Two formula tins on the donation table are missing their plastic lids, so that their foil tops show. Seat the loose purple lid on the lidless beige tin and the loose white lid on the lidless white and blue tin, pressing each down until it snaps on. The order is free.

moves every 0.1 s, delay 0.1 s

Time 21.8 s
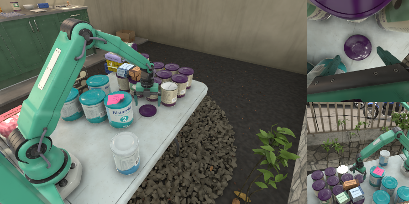C538 R492639421500600500600500496110

R500502500
hold
hold
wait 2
R500503500
R500507500
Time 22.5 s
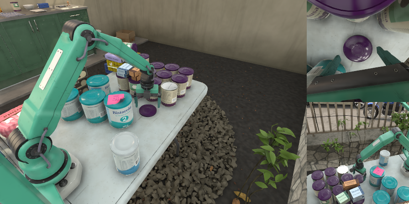C538 R492641422500600500600500497110

R500514500
R500519500
R500518500
R500514500
hold
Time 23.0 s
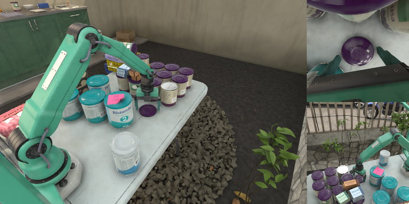C538 R492647422500600500600500497110

R500504500
R500502500
hold
R500500500500500500487
R500500500
